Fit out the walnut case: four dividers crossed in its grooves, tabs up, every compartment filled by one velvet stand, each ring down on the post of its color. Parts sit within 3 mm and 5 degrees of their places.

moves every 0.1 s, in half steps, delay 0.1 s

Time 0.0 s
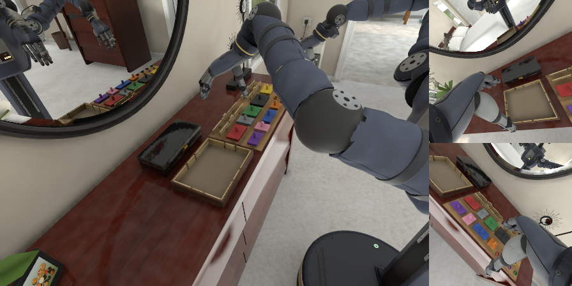C540 R576609486500600500403500523096t515488623i521606624m504606625r487607622l472604602e677546467 L499584409500600500597500477096t515512623i521394624m504394625r487393622l472396602e536553324

hold
B505500504
B516500512
B526500520
B527500520
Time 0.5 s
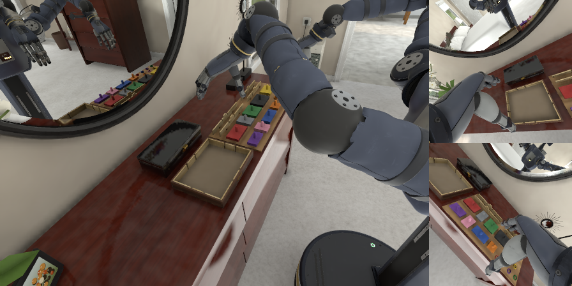C540 R567608485500600500402500521096t515488623i521606624m504606625r487607622l472604602e668546470 L493584406500600500598500480096t515512623i521394624m504394625r487393622l472396602e531553323

B516500513
R504498499
hold
hold
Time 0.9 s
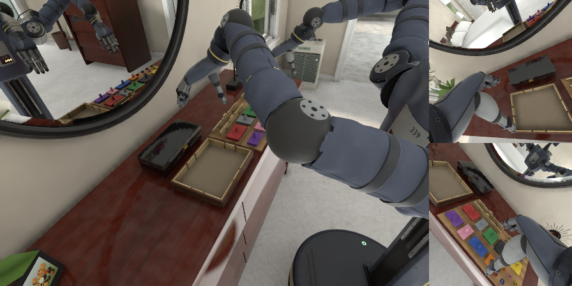C540 R559609485501600500402501518096t515488623i521606624m504606625r487607622l472604602e660546471 L486585403500600500598500482096t515512623i521394624m504394625r487393622l472396602e527553321

hold
hold
hold
hold
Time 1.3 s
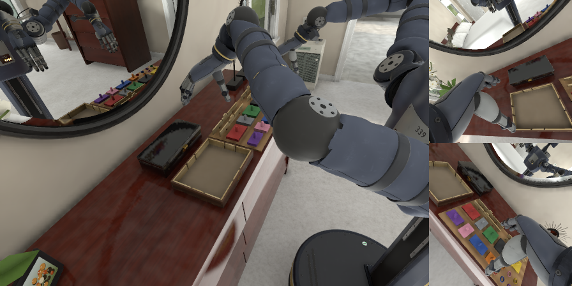C540 R558609485501600500402501518096t515488623i521606624m504606625r487607622l472604602e661546471 L485585404500600500598500482096t515512623i521394624m504394625r487393622l472396602e527553321

hold
hold
hold
hold
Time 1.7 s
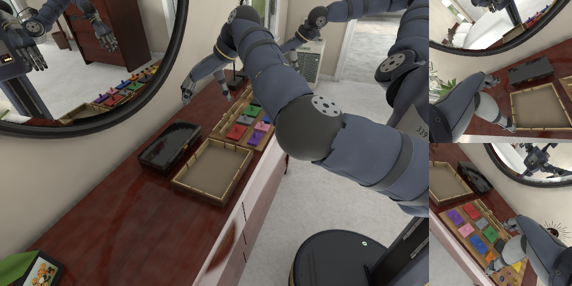C540 R559609485500600500402500518096t515488623i521606624m504606625r487607622l472604602e661546471 L486584404500600500598500482096t515512623i521394624m504394625r487393622l472396602e527553321

Ri501500500m501500500r500484501l500495502
Ri502500500r500456492l502471507
Ri502500500m502500500r502439465l506443491
Rr503455448l507443463
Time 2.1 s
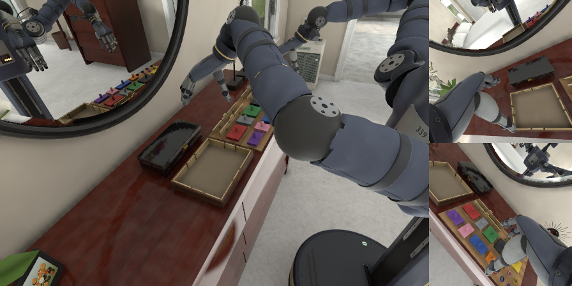C540 R559609485500600500402500518096t515488623i523605624m505606625r488559610l474570608e661546471 L487584404500600500598500482096t515512623i521394624m504394625r487393622l472396602e527553321

Rl504470455
Rl500494469
Rl500500491
Rt500502501i500496501m500498500r500500496l501500496
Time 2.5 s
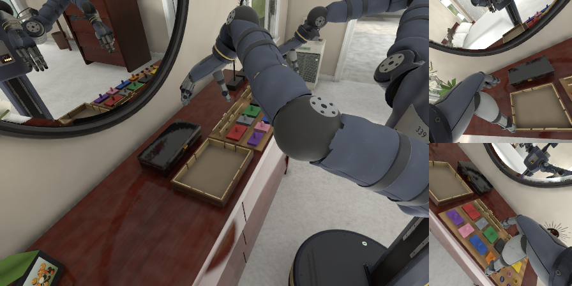C540 R559609485500600500402500518096t515488623i523606624m506606625r490540570l478539562e661546471 L486584404500600500598500482096t515512623i521394624m504394625r487393622l472396602e527553321

R494502500t500511501i500486501m500489500 L500504492500502500500
R486506500500502500500t500511501i500486501m500488500 L499508482500504500500
R476510501500504500500t500513500i501489500m500488500 L500514470500506500500
R467512500500504500500t500512500i501489500m500488500 L498518460500508500500
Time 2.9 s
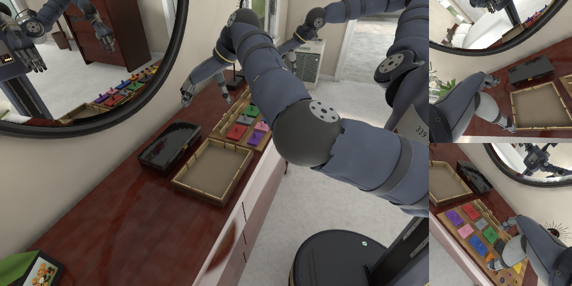C540 R556610485500600500402500520077t515500624i523590626m506594625r490540567l479539560e658546473 L486586400500600500598500479096t515512623i521394624m504394625r487393622l472396602e526554317

R458516501500506500500t500513500i500489500m500488500 L497526448500512500500
R448520503500508500500t500514500i500489500m500488500 L498530436500516500500
R439524502500510500500t500512500i500488500m500488500 L499534429499516499500
R435526504501510501500t500510500i500488500m500488500 L501536425500516497500
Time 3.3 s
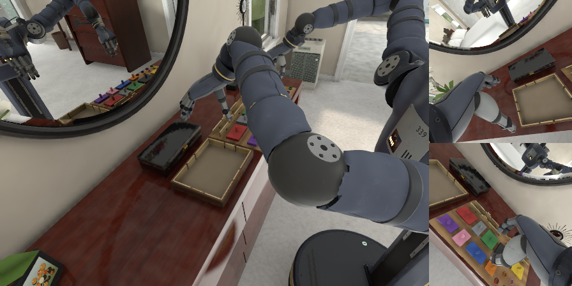C540 R545614485501600499403501525045t515517624i524575626m506578625r490540567l479539560e647550479 L486592387499600500595501469096t515512623i521394624m504394625r487393622l472396602e522558300

R433528502501510501500t500509500i500487500m500488500 L500536424500518497500
R432526503501508501500t500509500i500493500m500489500e437570538 L498534425500518500500
R440524504501508501500t500509500i500495500m500495500e444572531 L499530435500516500500
R455520504500508500500t500503500m500496500e454546518 L500526448499512499500
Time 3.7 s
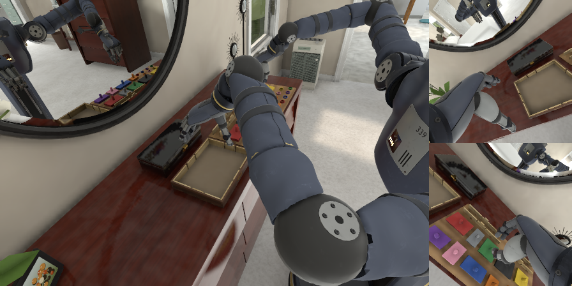C540 R531620486500600500405501531021t515528624i524564626m506565626r490540567l479539560e634564487 L486600372500600500590500457096t515512623i521394624m504394625r487393622l472396602e522564282

R463516504501508501500m500499500e456492503 L501522455499510499500
R459516503501506501500t500506498i499496498m500495498r500500498l500500499e446452493 L502524449500512500500
R446520501501508501500t500502500i500500499m500499500r500500499 L499530435501514499500
R436528499500508500500 L497534423501516499500
